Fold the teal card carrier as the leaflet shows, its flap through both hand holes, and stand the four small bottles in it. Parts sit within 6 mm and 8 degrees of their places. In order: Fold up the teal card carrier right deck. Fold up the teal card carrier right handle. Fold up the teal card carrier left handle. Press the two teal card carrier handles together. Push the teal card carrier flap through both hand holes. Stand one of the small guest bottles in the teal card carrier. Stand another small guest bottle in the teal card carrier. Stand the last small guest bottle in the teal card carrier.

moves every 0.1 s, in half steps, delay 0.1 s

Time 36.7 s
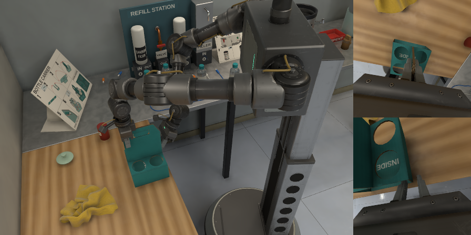C542 R463781511448579468467516593026e495685585 L437744482500600500466500594006e481646448

hold
hold
hold
R497500503507500504500
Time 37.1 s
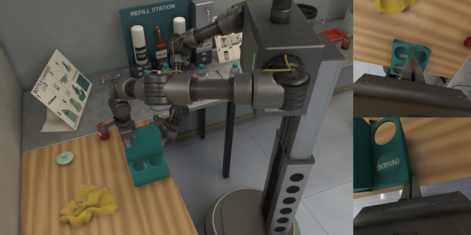C542 R464781511448579468467516593002e495685585 L437744482500600500466500594006e481646448

R495500511524500510500
R494500517542500514500
R493502521549500518500
R493502521551500518500
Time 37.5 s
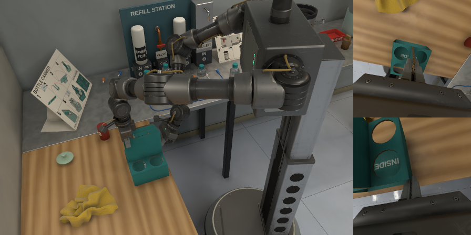C542 R463781512444580478466502594002e494685582 L437744482500600500466500594006e481646448

R491502520549500518500
R494502517542500514500
R496502509525502508500
R500500500502502500500
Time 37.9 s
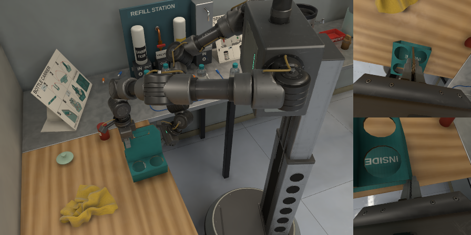C542 R462781516435576502467470590002e495690572 L437744482500600500466501594006e481646448

R502500492475500492500
R506500485458500486500
R507500481451500482500
R507500481457500483500
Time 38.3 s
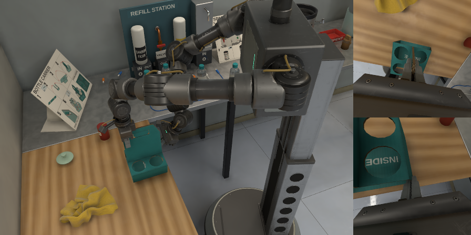C542 R462781515438578495467479592002e494687575 L437744482500600501466499594006e481646447

R505500487
R501500494489500495500
hold
hold
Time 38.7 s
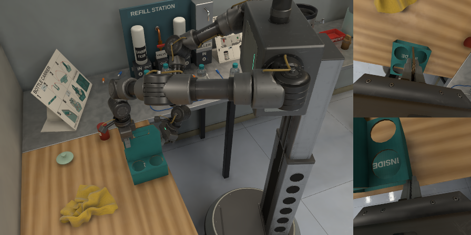C542 R463781513443580480466500594002e493684580 L437744482500600500466500594006e481646447

hold
R500500500500500500528
hold
hold
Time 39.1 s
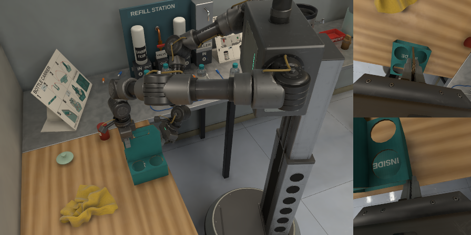C542 R463781513443580480466500594002e493684580 L437744482500600500466500594006e481646447

hold
hold
hold
R502500500500500500506
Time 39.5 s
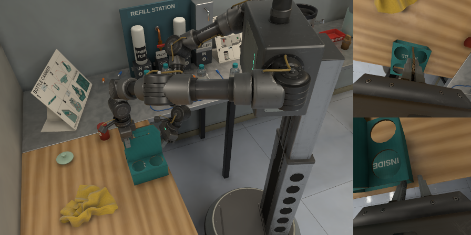C542 R463781513443580480466500594030e493684580 L437744482500600500466500594006e481646448

R524488504
R550472508
R556442491500500502500
R543418465499500504500
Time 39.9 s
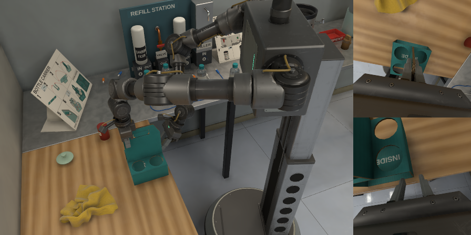C542 R469778514443580480466500594036e493684583 L437744482500600500466500594006e481646448

R529400441499500504500
R524396434499500504500
R515416446499500504500
R506440465499500504500
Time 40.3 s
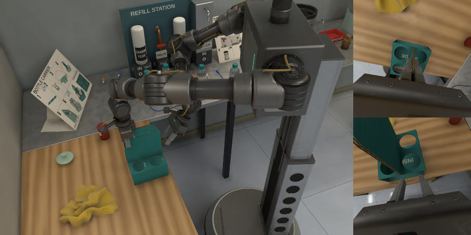C542 R475759503441578479466500594036e494685582 L437744482500600500466500594006e481646448

R503460480499500504500
R502466484499500504500
R502468482e532550471
R505462472497500503500e569592463
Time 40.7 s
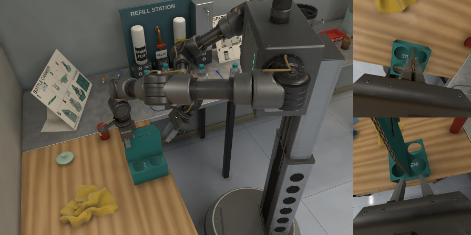C542 R476751499440577478466500594036e498692578 L437744482500600500466500594006e481646448

R504462476497500503500e617630458
R498454489498500508500e649640452
R493448502500502510500e647614447
R493440504499502512500e615576448
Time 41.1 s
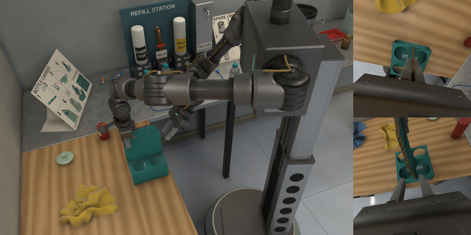C542 R476742496437574476465501594036e523718568 L437744482500600500466500594006e481646448

R494446501498502510500e571542462
R496466499e531518481
Re505504497
hold
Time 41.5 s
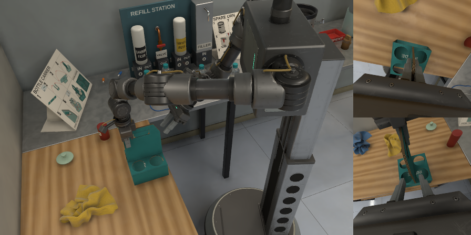C542 R475735496434571476466500594036e533724563 L437744482500600500467500594006e481646448

hold
R486496488499500506500
R473496477496498509500e362412559
R460498480497500512500e312358572
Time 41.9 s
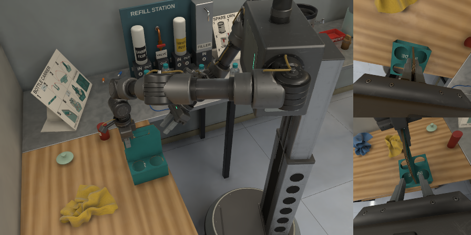C542 R473734494431568475466500594036e522717568 L438744482500600500466500594006e481646448

R458506488498500510500e319326551
R461512493498500508500e345312520
R461522493496500507500e380318496
R460530495496502507500e415350477
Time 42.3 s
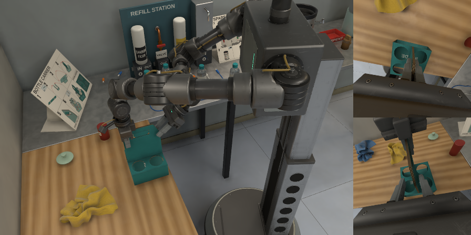C542 R466736491427563474466500594036e492684573 L437744482501600500466500594006e481646448

R461534493496500507486e448392469
R459534490498500508500e464420452
R456534487498498508500e476438445
R465522490e484456455
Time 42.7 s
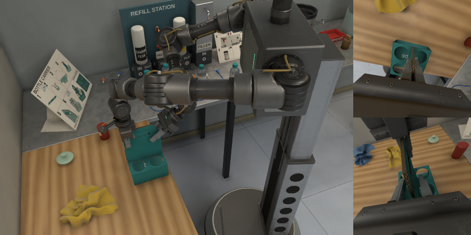C542 R458742490423558473467500594022e483666564 L437744482500600500466500594006e481646448

Re493478478
R496502499500500500500
hold
hold
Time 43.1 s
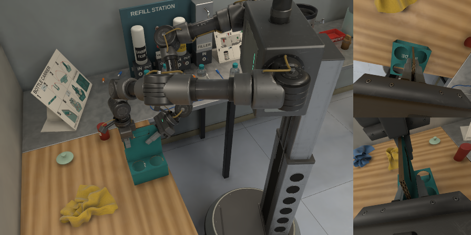C542 R455744489423557473466499594022e483664561 L437744482500600500466500594006e481646448

R500500500500500500478
hold
hold
R500500500
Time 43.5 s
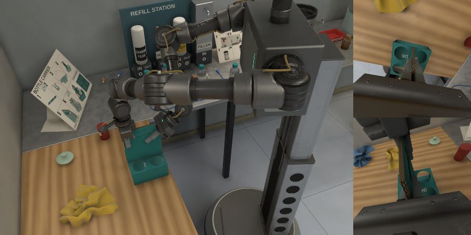C542 R455744489423557473466500594006e483664561 L437744482500600500466500594006e481646448

hold
hold
L499500498500500500510
hold
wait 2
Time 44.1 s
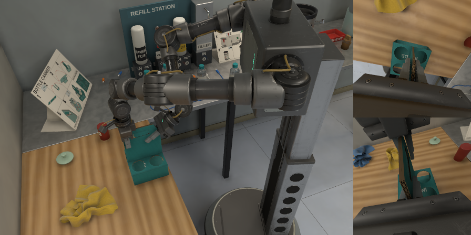C542 R455744489423557473466499594006e483664561 L437744482500600500466500594016e481646447

L503496503503500503535
L518476512517500506500
R500502500 L528456521534498512500
L526442521555496519500
